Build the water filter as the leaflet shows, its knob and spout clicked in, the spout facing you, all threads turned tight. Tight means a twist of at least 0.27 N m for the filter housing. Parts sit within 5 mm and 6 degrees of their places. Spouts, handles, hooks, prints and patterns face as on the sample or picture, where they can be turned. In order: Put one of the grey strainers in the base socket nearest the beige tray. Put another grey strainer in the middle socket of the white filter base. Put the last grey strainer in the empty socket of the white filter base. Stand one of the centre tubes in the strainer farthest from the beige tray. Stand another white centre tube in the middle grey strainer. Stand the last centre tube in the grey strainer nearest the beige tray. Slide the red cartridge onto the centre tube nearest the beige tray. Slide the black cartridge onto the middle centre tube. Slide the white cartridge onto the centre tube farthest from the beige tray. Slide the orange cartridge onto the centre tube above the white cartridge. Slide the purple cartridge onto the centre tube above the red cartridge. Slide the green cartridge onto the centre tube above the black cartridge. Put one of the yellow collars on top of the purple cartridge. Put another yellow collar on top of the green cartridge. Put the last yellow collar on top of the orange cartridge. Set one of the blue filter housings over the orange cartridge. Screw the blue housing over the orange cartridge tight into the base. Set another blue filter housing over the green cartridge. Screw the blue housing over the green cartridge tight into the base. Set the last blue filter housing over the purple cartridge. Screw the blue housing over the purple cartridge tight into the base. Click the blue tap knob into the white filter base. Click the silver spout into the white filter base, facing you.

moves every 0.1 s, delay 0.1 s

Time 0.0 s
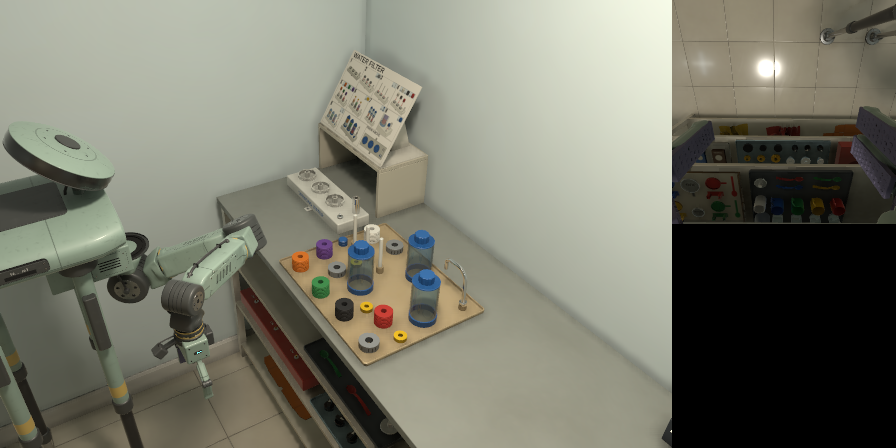C534 R416772492500600500449500586120e436733577

hold
R500497500
R500491500e500491500
R500484500e500483500
R500482500e500480500
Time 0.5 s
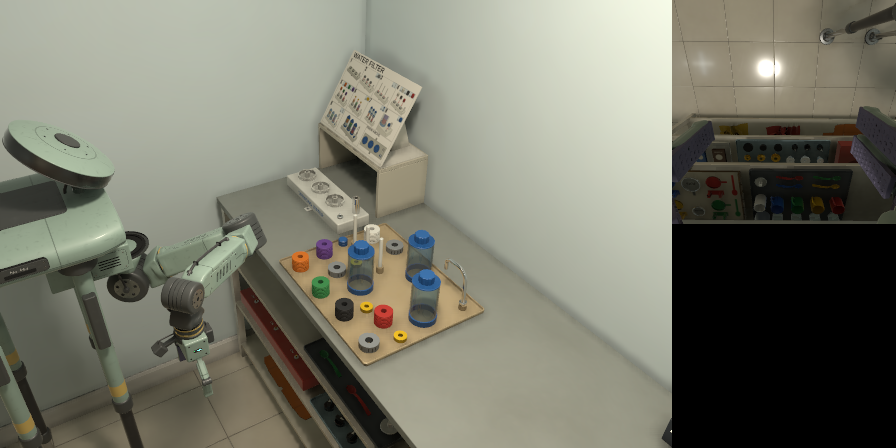C534 R416768492500600500449500586120e436729577

R500488500e500487500
hold
hold
hold
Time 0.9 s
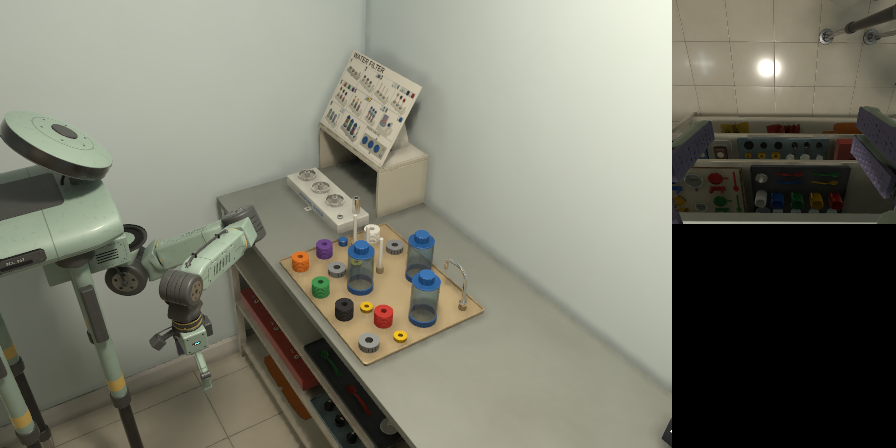C534 R416765492500600500449500586120e436726577

hold
R500500500500503500500
R501500499500506500500
R502502499500511500500
R503503499500516500500
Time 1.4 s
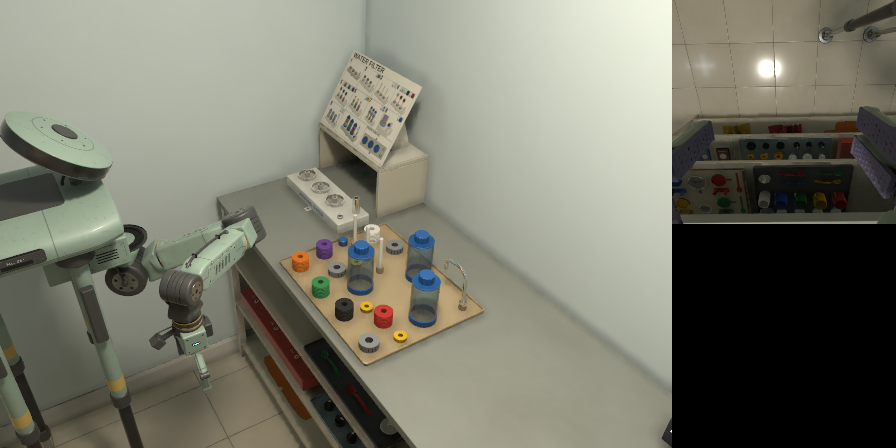C534 R417765491500600500454500589120e437727577

R503503499500518500500
R504503499500519500500
R504503498500519500500
R504503498500520500500
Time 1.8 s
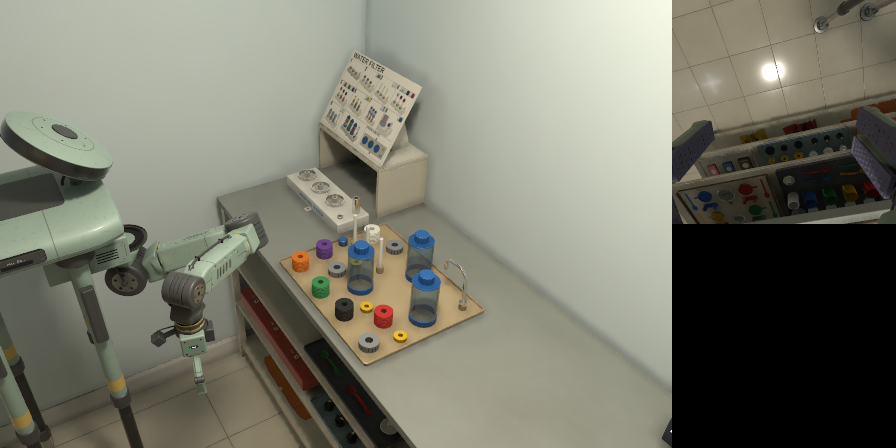C534 R418767491500600500479500598120e438731575

R503503499500519500500
R503503499500519500460e502505498
R503503499500519500460e499496501
R503503498500519500460e498493503
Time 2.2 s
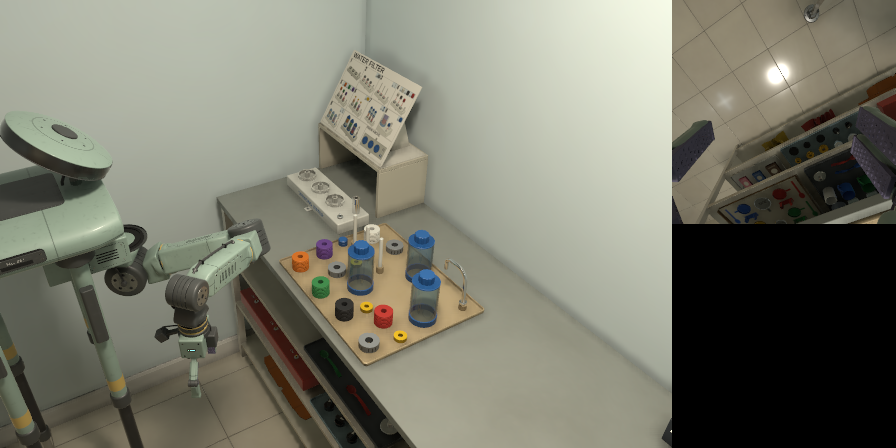C534 R420768490500600500511500599114e439733575

R503503499500519500460
R504503499500520500463
R504503498500519500500e502506498
R503503498500519500500e501504498
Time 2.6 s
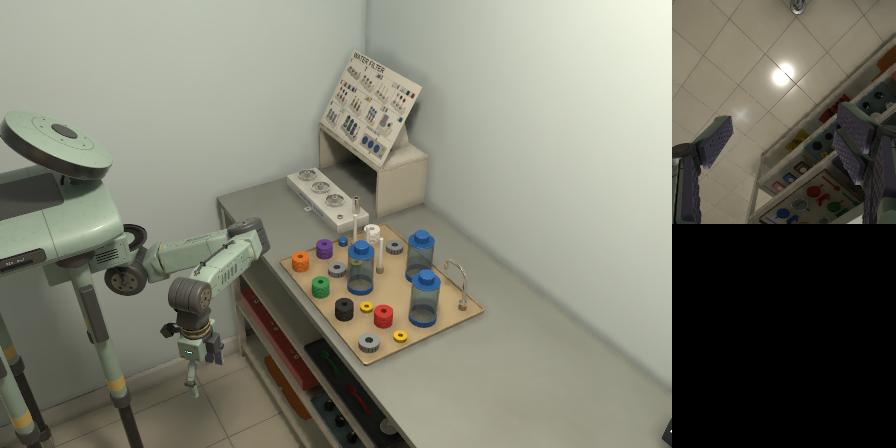C534 R421769490500600500535500594085e439734574

R503503498500519499500e499497501
R504503499500519500500e498494503
R504503499500519500500e499497502
R504503499500519500500e501503499
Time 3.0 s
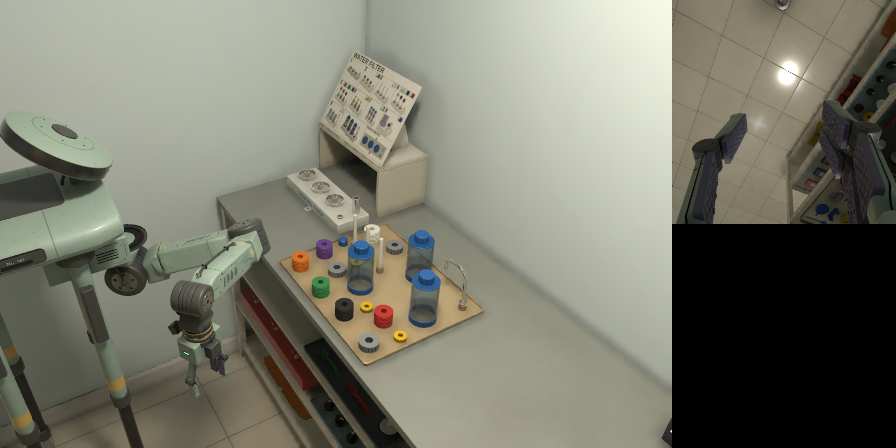C534 R422771489500600500559500581070e439733575

R503503498500519500500
R503503498500519500500
R503504499500519500500e500500500
R504504499500519500500e498493503
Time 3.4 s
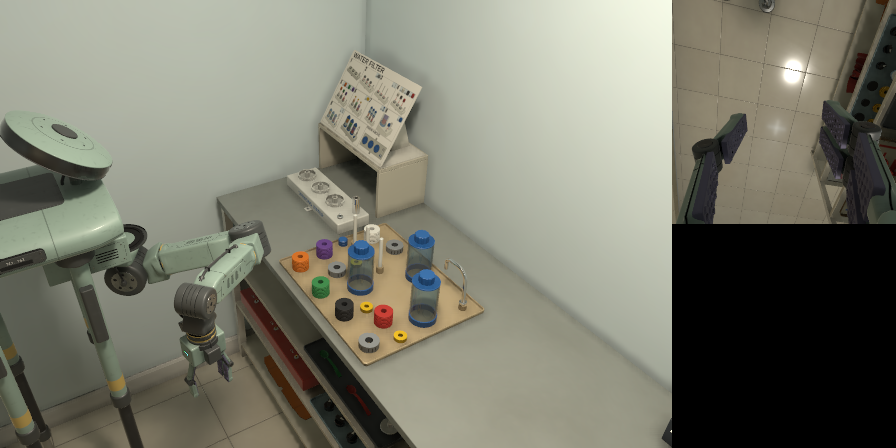C534 R424772488500600500579500561070e440735574

R504503499500519500500e499496503
R503502498500519500500e501503500
R503503498500519500500
R503503498500519500500
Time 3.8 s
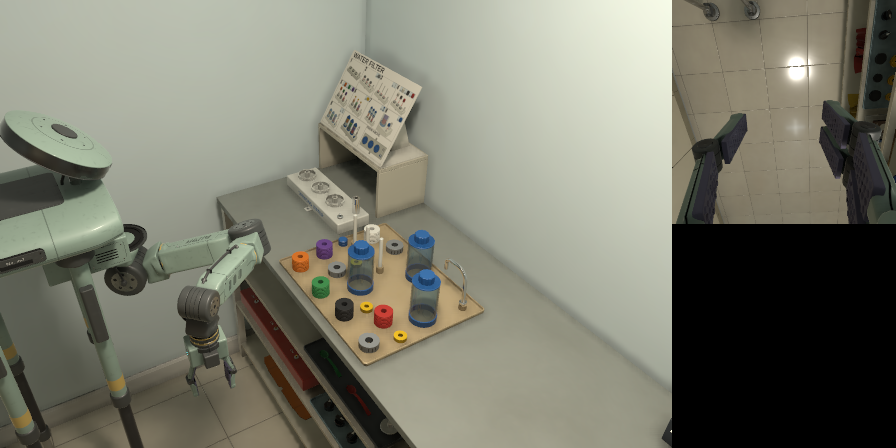C534 R425773488500600500593500538070e440735574

R504503499500520500500e500500501
R504503499500519500500e497490504
R504503499500519500500e498494503
R503503499500519500500
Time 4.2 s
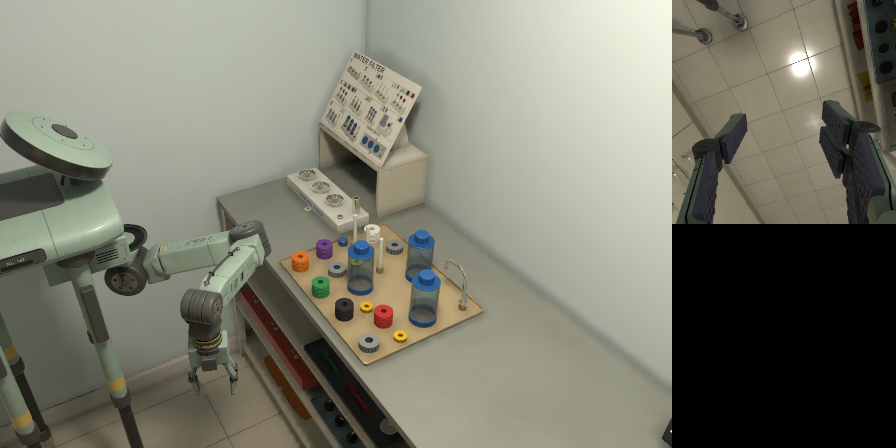C534 R427775487500600500599500510070e439734574

R503503499500519500500
R504503498500519500500
R504503498499519500500e502505499
R503503498499520500500e499496501
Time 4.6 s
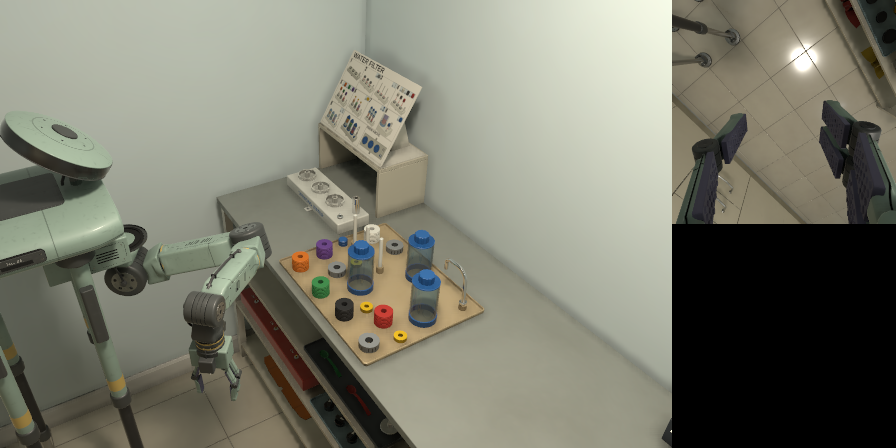C534 R428776487499600500598501483070e440738573

R503503499500520500500e498492503
R504503499500519500500
R504503499500519500500
R503504499500519500500e501505498
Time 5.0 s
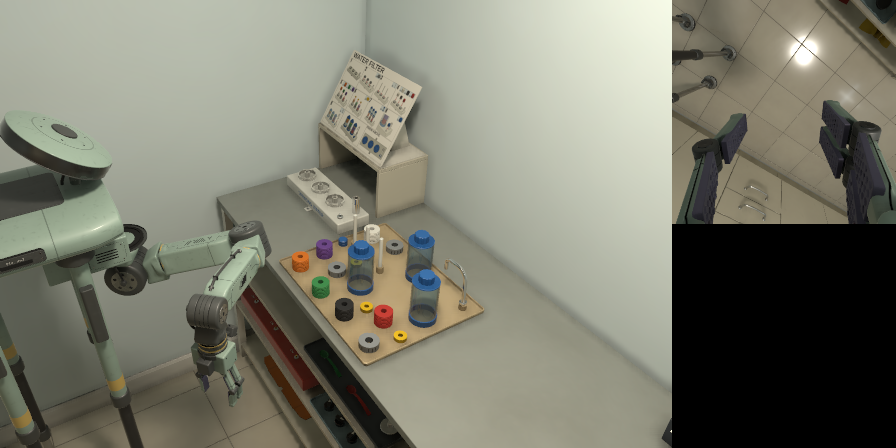C534 R430777486499600500590501455070e440737573

R503503499500518499500
R503502499500517499500
R503502499500513500500
R502502499500509500500
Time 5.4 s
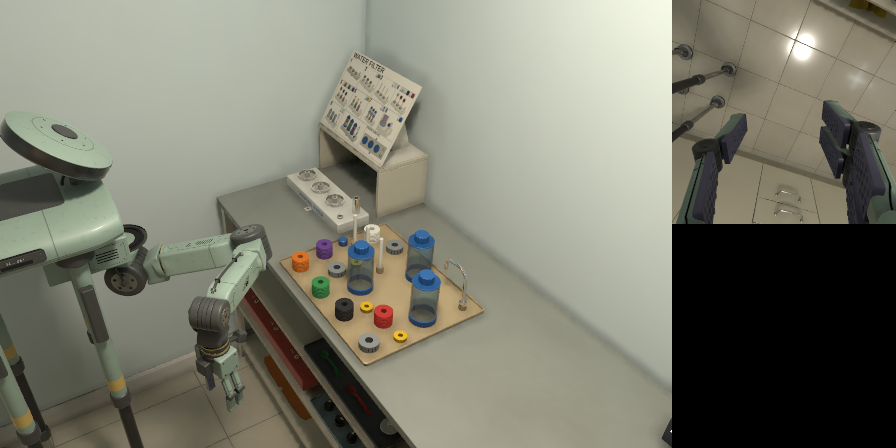C534 R431778486500600500575500434070e441739573

hold
R500500500500502500500
R500500500
hold
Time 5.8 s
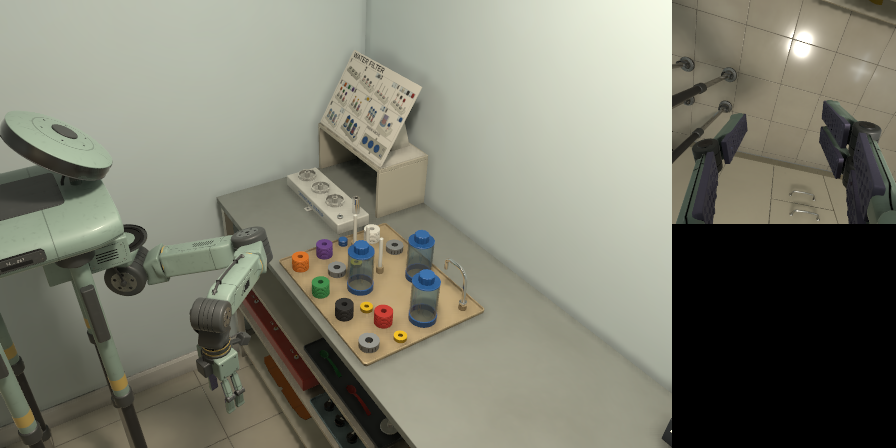C534 R431779486500600500571500430070e441740573

hold
B506498503
B515495508
B527491513
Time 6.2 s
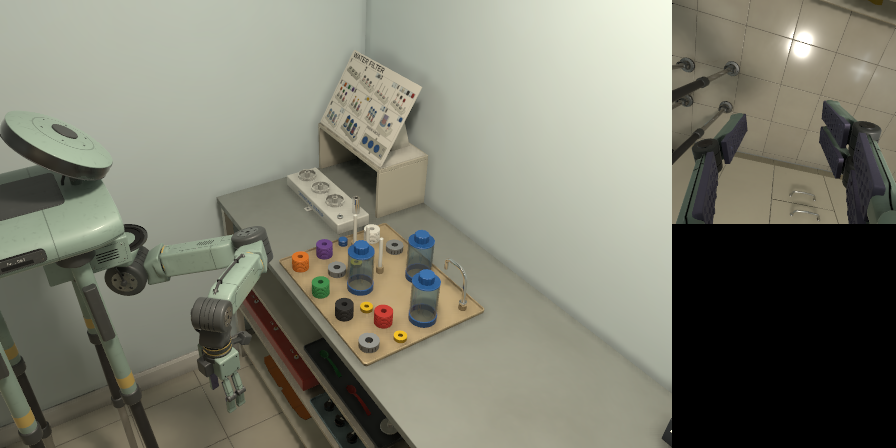C534 R434778487500600500572500430070e443739574

B538488518
B548486523
B555484526
B562482530
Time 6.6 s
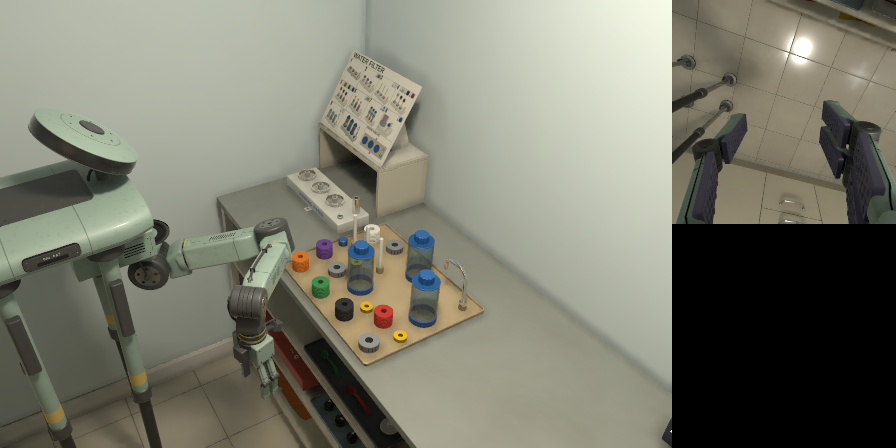C534 R457778500500600500576500435070e460739588

B564481531
B565480532
B566480532
B562482530
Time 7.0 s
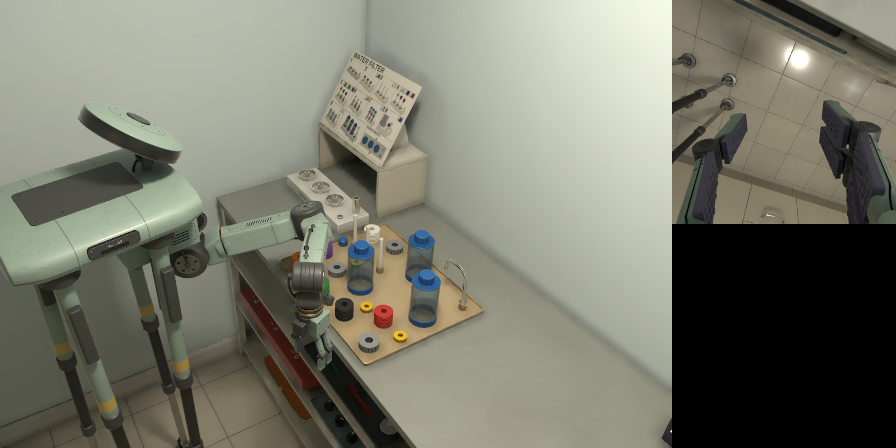C534 R488779522500600500582500442070e483740609

B560483529
B552485526
B542487521
B533489517
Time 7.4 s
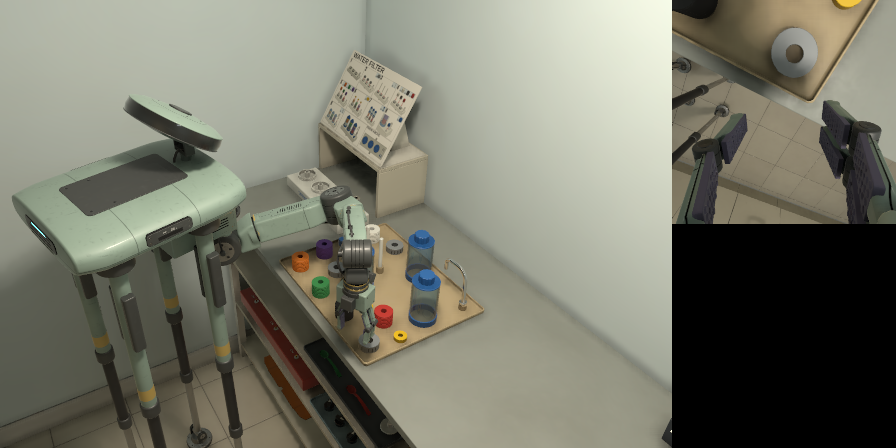C534 R513779542500600500586500449070e501740629

B522493511
B511497505
hold
hold
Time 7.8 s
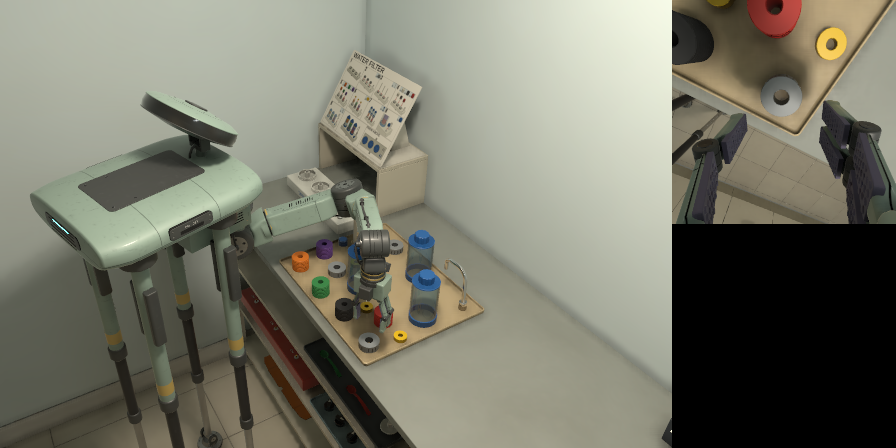C534 R519779548500600500587500450070e506740634

hold
hold
hold
hold
R500502500500503500500e499498501
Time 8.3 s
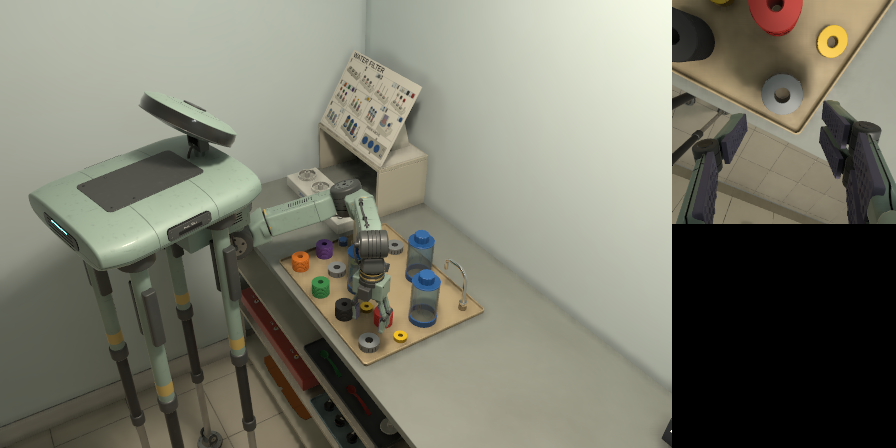C534 R518779547500600500587500450070e505740634

R500505500500506500500e498495502
R501509501500511500500e498495504
R501512501500515500500e499499505
R501515502500516500500
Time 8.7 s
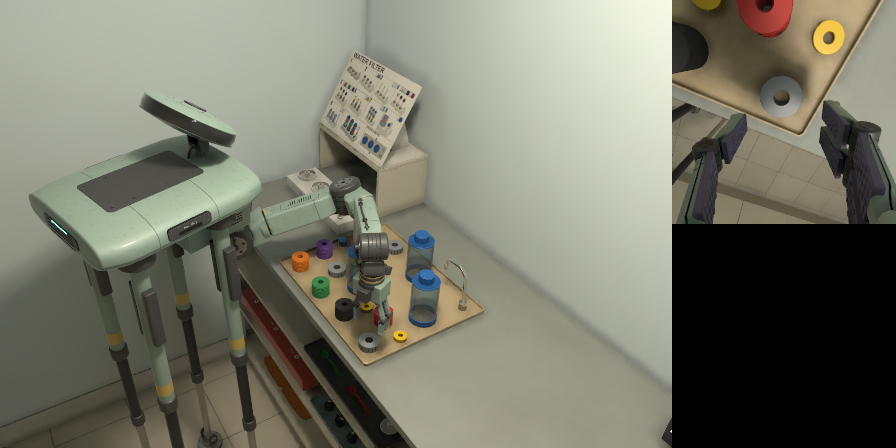C534 R519783548500600500577500436070e505738635

R501515501500516500500
R501511501500513500500
R501507500500509500500
hold
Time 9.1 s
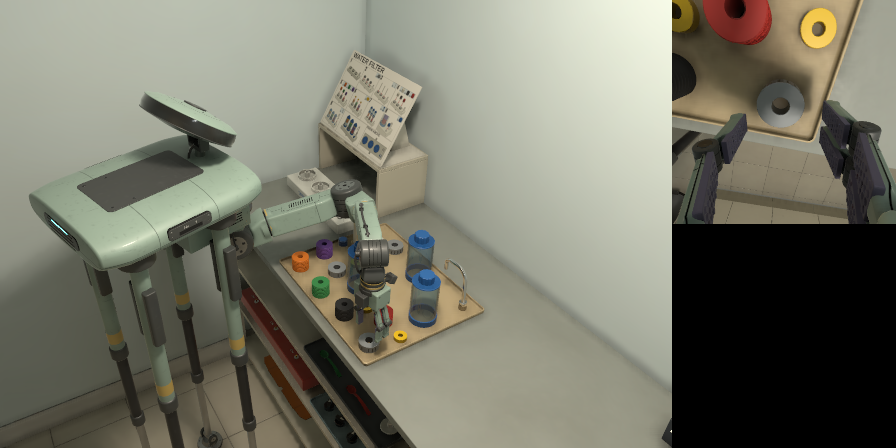C534 R519787548500600500566500425070e506742636

R500501500
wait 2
R500505501500502500500
R499510502500504500500
R499519503500506500500
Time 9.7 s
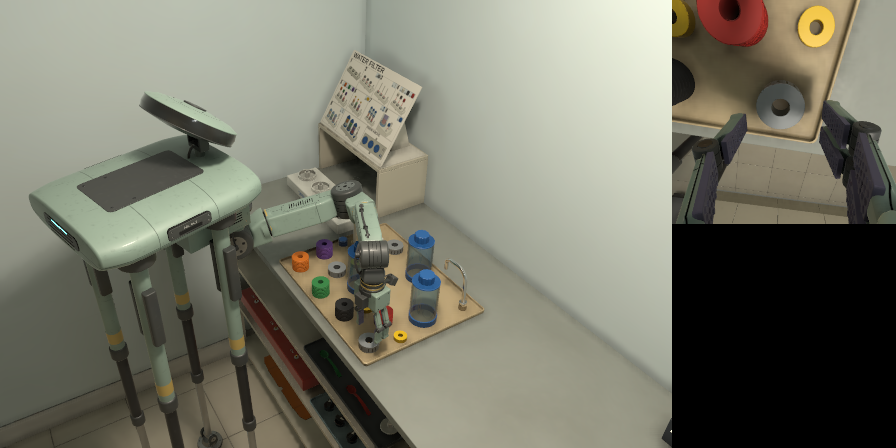C534 R519788548500600500564500423070e506743636

R499524503499507500500e501511506
R500522502
R500515501500501500480
R500508500
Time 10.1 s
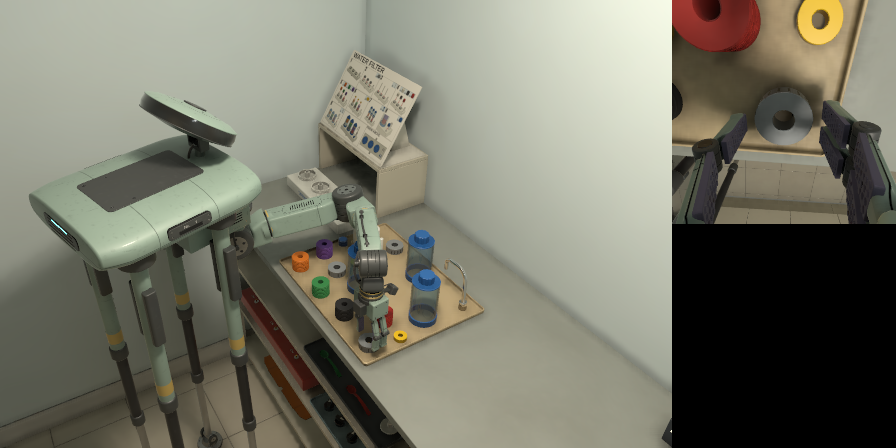C534 R519797549500600500558500419070e506748638

R500504500
hold
hold
R500492501
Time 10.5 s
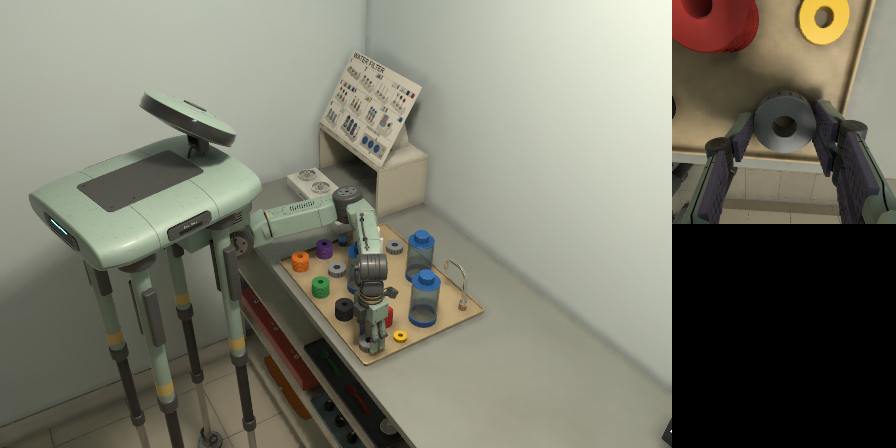C534 R519798549500600500558500419056e506748638

R499482504500500500493
R497469514
R495461525e490481521
R494456534e486477528
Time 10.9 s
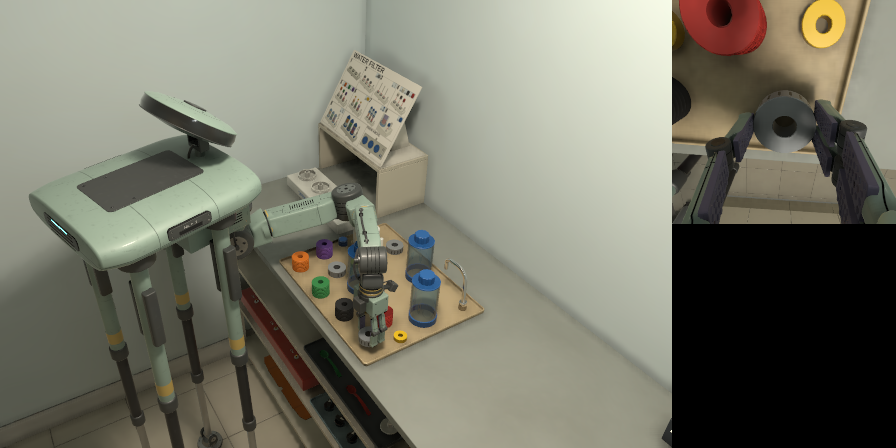C534 R518789553500600500558500419055e504743643

R493458537e481471531
R492459541e476469535
R491462543e475476535
R491464544e477486534
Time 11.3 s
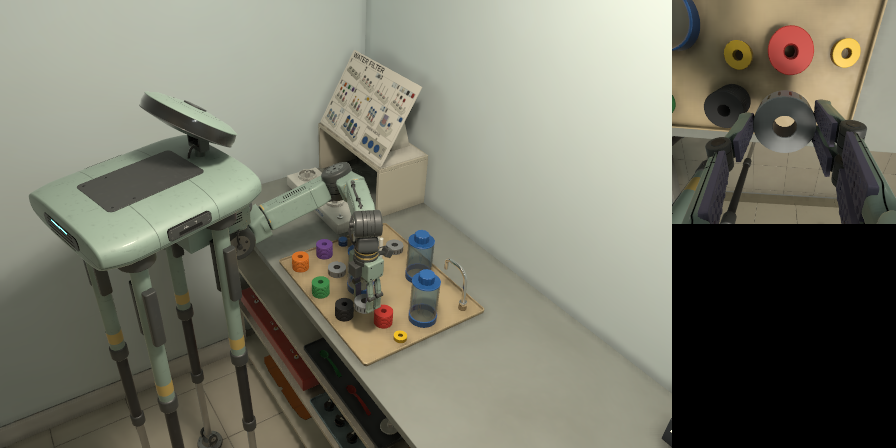C534 R515772569501600499558499419055e495732657

R491464545e477490532
R491464545e476491531
R491466546e474491530
R491473549e465485533
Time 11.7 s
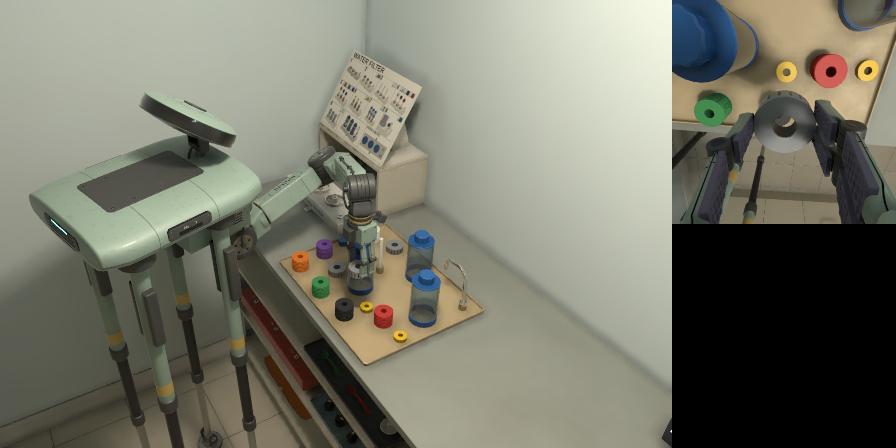C534 R511757587500600499558499419055e485728670

R490479553e461490536
R489489555e457495537
R489499555e456502536
R489505556e451502535
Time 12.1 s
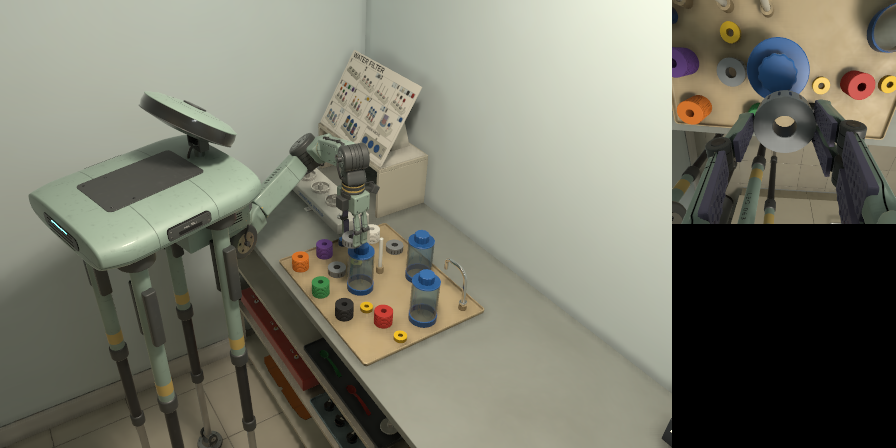C534 R507750609500600499558499419055e467726685

R489509556e448503532
R489512555e444501528
R489514554e448507524
R489515555e447507520
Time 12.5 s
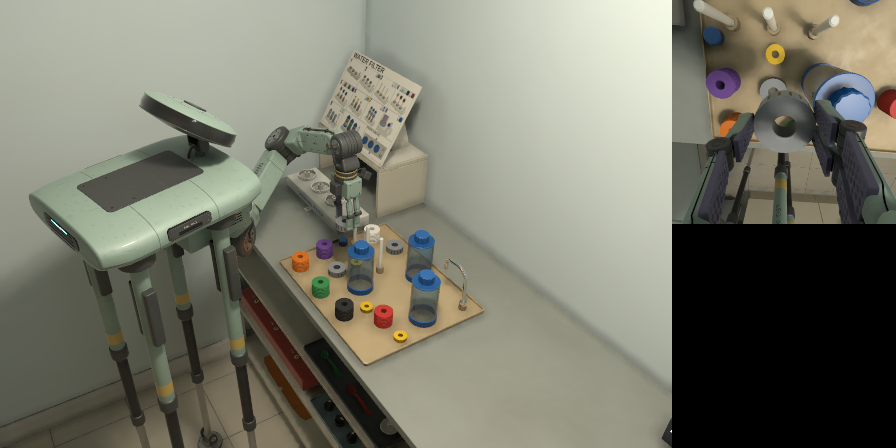C534 R502754632500600500558500419055e445728697

R490516554e447503514
R490516555e448503510
R489516555e451504507
R489516555e455506505
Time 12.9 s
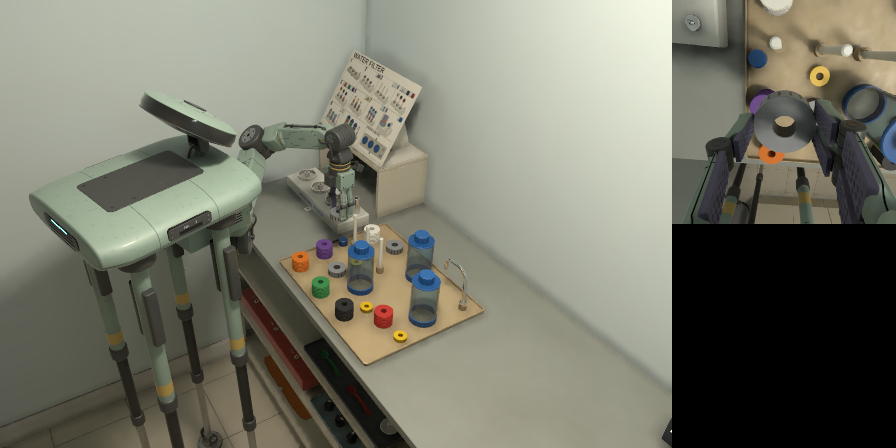C534 R498761655500600499558500419055e424730702

R489516554e462508503
R489516553e463505500
R490516554e468505499
R490515554e474509500
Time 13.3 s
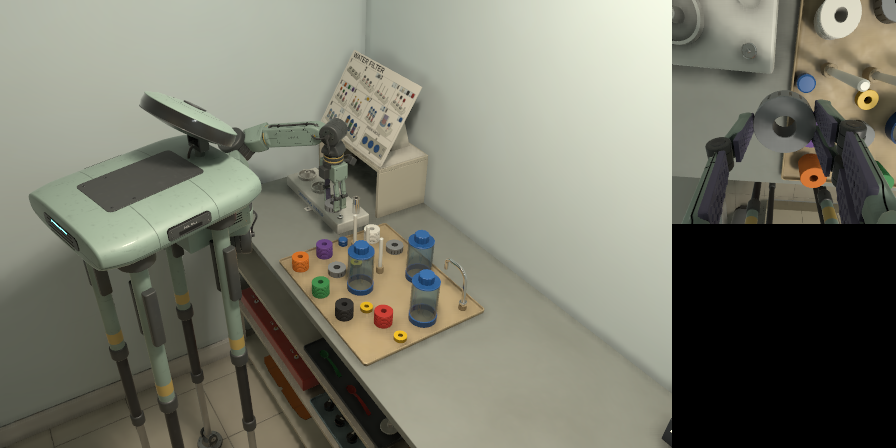C534 R493768678500600499558500419055e409733703

R490515553e476503497
R490515552e479500496
R490514550e485506499
R493511538e492511502
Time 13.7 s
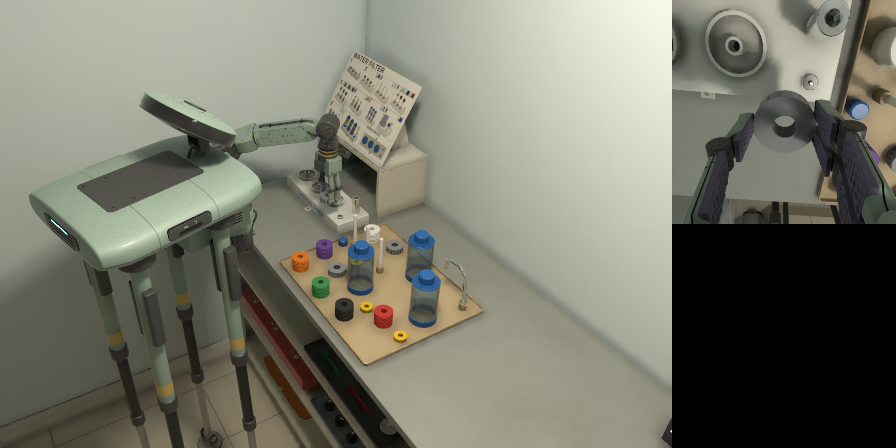C534 R489774700500600499558500419055e400735702

R496508525e496506501
R498503512e498502500
hold
hold
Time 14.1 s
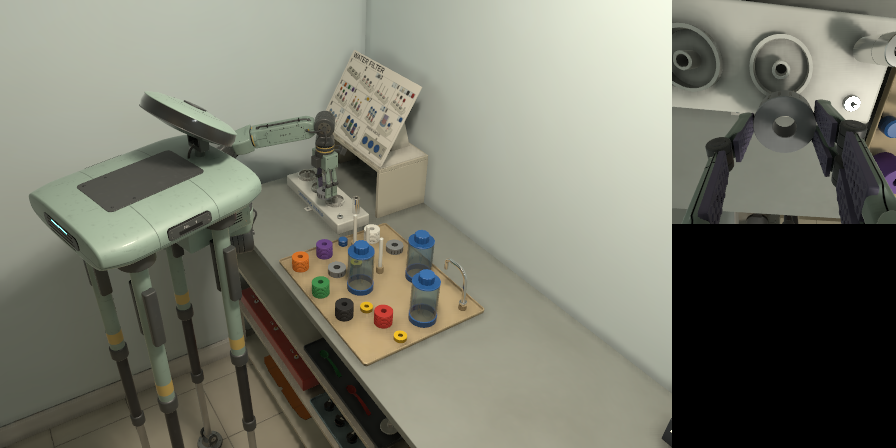C534 R487777709500600500558500419055e399737702

hold
hold
R504501503
R509502507
R516504513
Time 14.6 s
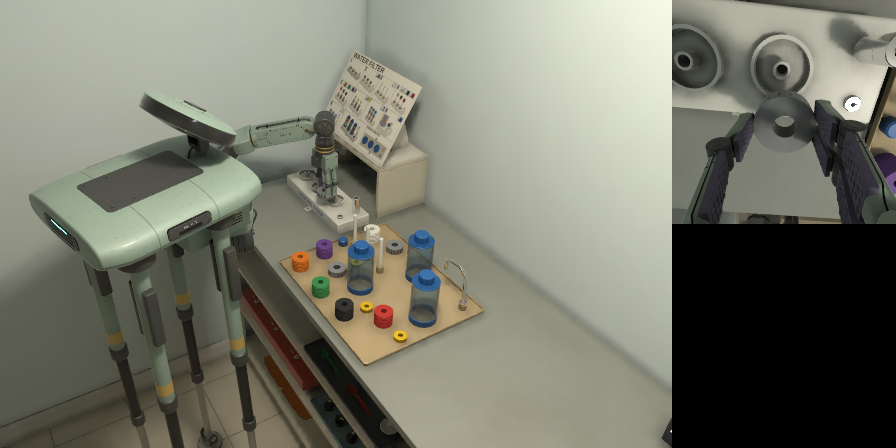C534 R488777711500600500558500419055e401737703

R520506516
R517508514e516501503
R511509509
R505509504
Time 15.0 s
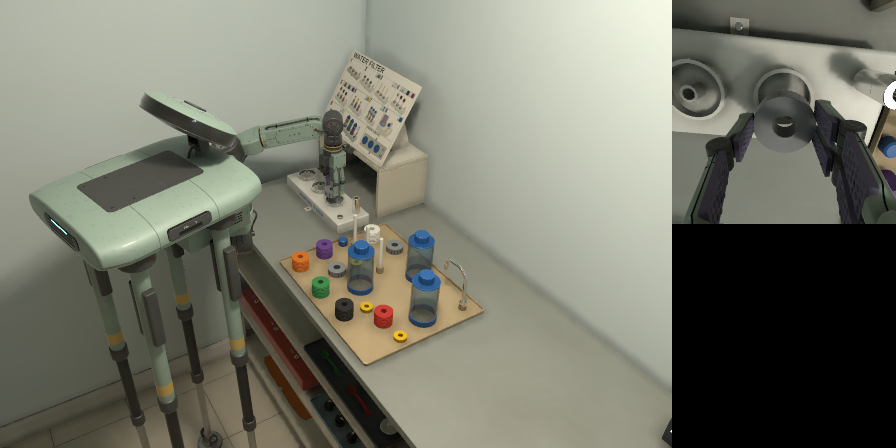C534 R495780716499600500558500419055e408738704

R502511501
R501514500
R500515500
R500513500
